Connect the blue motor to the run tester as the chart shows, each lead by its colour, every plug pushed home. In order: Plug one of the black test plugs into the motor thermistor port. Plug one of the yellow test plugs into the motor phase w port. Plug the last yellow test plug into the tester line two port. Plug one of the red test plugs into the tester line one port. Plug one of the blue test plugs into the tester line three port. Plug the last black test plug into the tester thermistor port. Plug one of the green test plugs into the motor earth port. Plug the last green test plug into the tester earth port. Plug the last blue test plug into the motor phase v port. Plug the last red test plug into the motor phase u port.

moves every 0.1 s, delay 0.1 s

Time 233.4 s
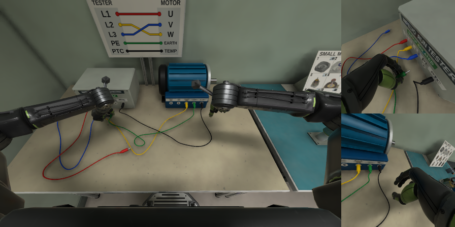C552 R549615338495600504562500578021t515528624i524565625m506565625r490540566l479539560e608561292 L418636351517594530598482501008t516466624i524443625m507443625r490457556l478458551e384570283 E500552

L501500522484502500500
L501500518488502500500
L500499513494501500500
L500499508
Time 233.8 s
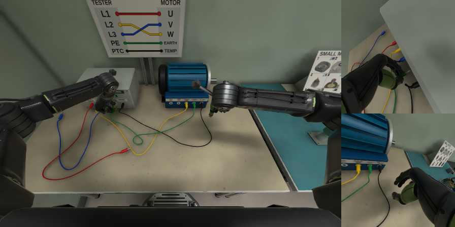C552 R549615337495600504562500578021t515528624i524565625m506565625r490540566l479539560e608561292 L418636359518598507598482502008t516466624i524443625m507443625r490457556l478458551e395570293 E500552

L500499504500500500500
L500499503
L500498503
L501498503
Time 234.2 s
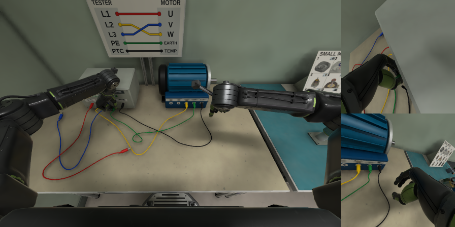C552 R549615337495600504562500578021t515528624i524565625m506565625r490540566l479539560e608561292 L418636362518598506598482502008t516466624i524443625m507443625r490457556l478458551e396570295 E500552

hold
L500499501
hold
hold
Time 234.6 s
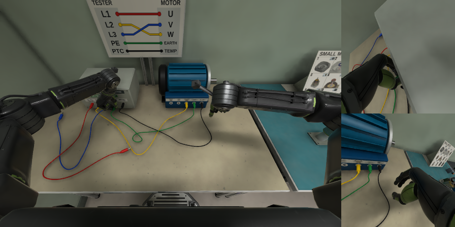C552 R549615338495600504562500578021t515528624i524565625m506565625r490540566l479539560e608561292 L418636363518598506598482502008t515466624i523443625m507443625r490457556l478458551e397570295 E500552

hold
L501498498e500496501
L501498496
L499498496
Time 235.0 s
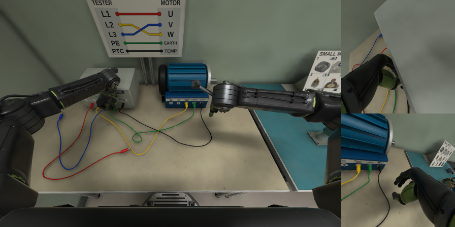C552 R549615338495600504562500578021t515528624i524565625m506565625r490540566l479539560e608561292 L419636363518598506598482502008t515466624i523443625m507443625r490457556l478458551e397570295 E500552

L499497497
L500497500
L500498502
L501498502
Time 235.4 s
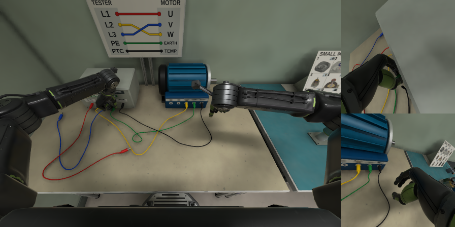C552 R549615337495600504562500578021t515528624i524565625m506565625r490540566l479539560e608561292 L418636362518598506598482502008t516466624i524443625m507443625r490457556l478458551e396569295 E500552

L501498501
hold
L500499501
hold
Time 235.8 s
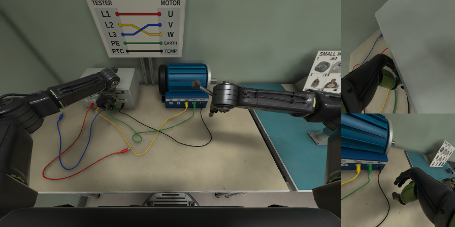C552 R549615337495600504562500578021t515528624i524565625m506565625r490540566l479539560e608561292 L418636363518598506598482502008t515466624i523443625m507443624r490457556l478458551e396569295 E500552

hold
L501498498
L500498496
L499500496
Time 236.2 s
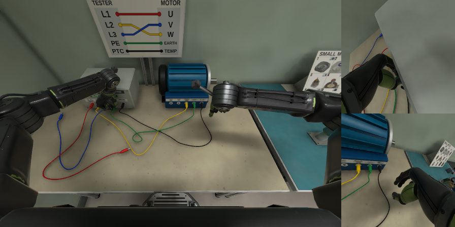C552 R549615338495600504562500578021t515528624i524565625m506565625r490540566l479539560e608561292 L418636363518598506598482502008t515466624i523443625m507443624r490457556l478458551e396569295 E500552

L498501497t502482494
L499500500
L500499502
L501499502
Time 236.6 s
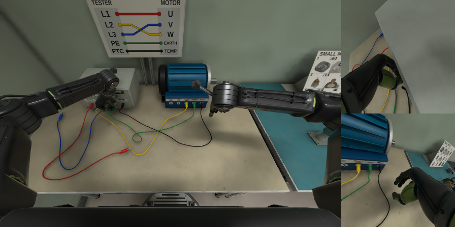C552 R549615337495600504562500578021t515528624i524565625m506565625r490540566l479539560e608561292 L418637362518598506598482502008t515466624i523443625m507443624r490457556l478458551e396569294 E500552

L500498501
L500498500
hold
hold
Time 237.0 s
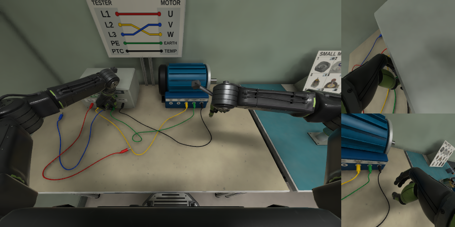C552 R549615337495600504562500578021t515528624i524565625m506565625r490540566l479539560e608561292 L418636363518598506598482502008t515466624i523443625m507443624r490457556l478458551e396570295 E500552

L501499501500498500500t502477492i498511496m499510495
L501499504500496500500t502476491i498512495m499511494
L501499505
L501498505m498512494
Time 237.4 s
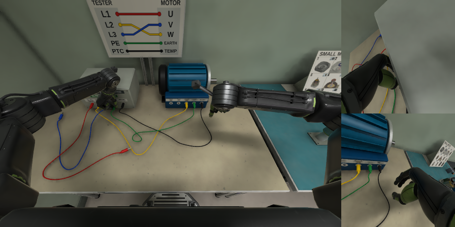C552 R549615337495600504562500578021t515528624i524565625m506565625r490540566l479539560e608561292 L418637364518598506598482505008t515466624i524443625m507443624r490457556l478458551e398570296 E500552

L501498503501499500500t503476491
hold
hold
L501498503502499500500
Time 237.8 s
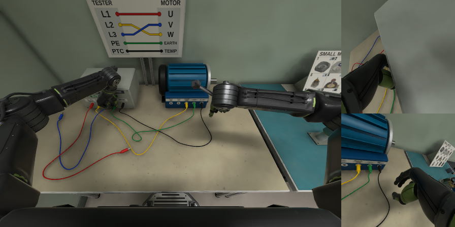C552 R549615338495600504562500578021t515528624i524565625m506565625r490540566l479539560e608561292 L418637365517598507598482506007t514466624i524444625m505443624r490457556l478458551e399570297 E500552

L502498505503497500500
L502498505
hold
L502498503502500500500
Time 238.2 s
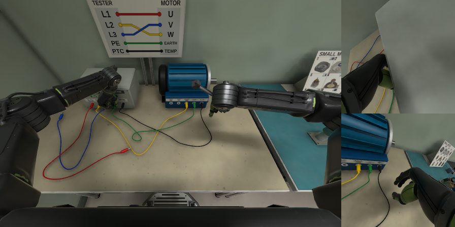C552 R549615338495600504562500578021t515528624i524565625m506565625r490540566l479539560e608561292 L418637366517598509598482509007t513466624i524444625m504443625r490457556l478458551e400570298 E500552

hold
Lt506476491
Lt507473489i497513495m501513494
L502498504501499500500t507470487i497515494m501514493
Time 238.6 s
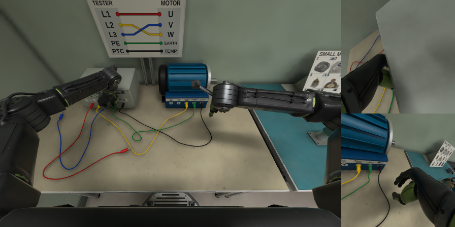C552 R549615338495600504562500578021t515528624i524565625m506565625r490540566l479539560e608561293 L418637367517598510598482509007t513466624i524444625m504443625r490457556l478458551e400570298 E500552

L503498506502498500500m501515492
L503498508502498499500t507470487
L503498510502499499500m498516491
L503498509t509470486
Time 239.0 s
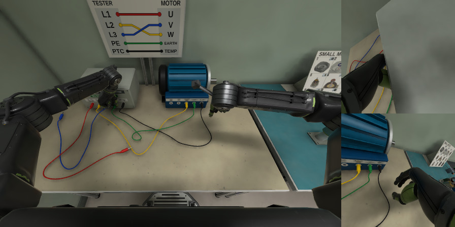C552 R549615338495600504562500578021t515528624i524565625m506565625r490540566l479539560e608561293 L418637368517598511598482512006t512465624i524444625m509443625r490457556l478458551e401571299 E500552

hold
Lt512470487m503515493
hold
L504498504t513469486
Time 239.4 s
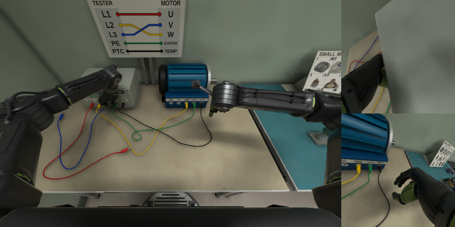C552 R549615338495600504562500578021t515528624i524565625m506565625r490540566l479539560e608561293 L418637369517598512598482512006t510465624i524445625m504443625r490457556l478458551e402571299 E500552

Li496515493m500516491
hold
L503498502
L503498499502502500500t513470487m495517491
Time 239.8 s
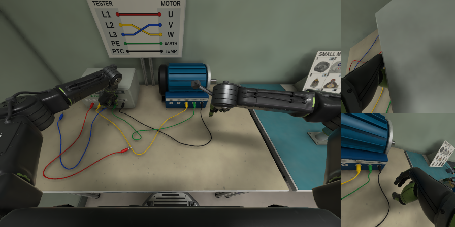C552 R549615338495600504562500578021t515528624i524565625m506565625r490540566l479539560e608561293 L418636369517598512598482512006t511465624i523445625m510443624r490457556l478458551e402571299 E500552

L503498497501503500500
L503498497500503500500t514470486m495517490
hold
L503499498
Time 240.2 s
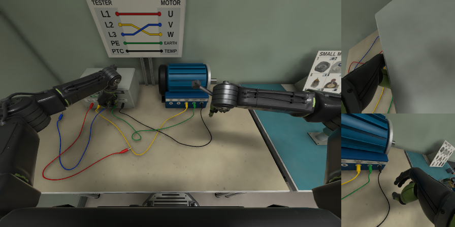C552 R549615337495600504562500578021t515528624i524565625m506565625r490540566l479539560e608561292 L418636367516598512598482509006t513465624i523444625m506443624r490457556l478458551e400570297 E500552

L503499497500501499500m499515492
hold
Lt509473488i497514493m500513493
Lt499484493i499508497m500509496
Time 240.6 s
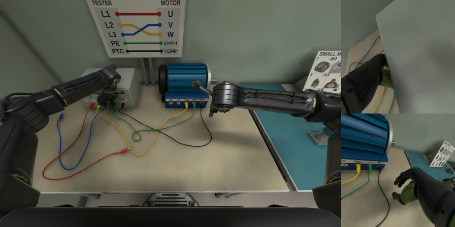C552 R549615337495600504562500578021t515528624i524565625m506565625r490540566l479539560e608561292 L418635368517598512598482508000t520459622i523447624m505444624r490457556l478458551e399570297 E500552

L500499500500500500500
Lr500500501l501501501
L501500499t499488495i499505498m500508496
Lt499495498i499502499m501504498r500501502l501501502
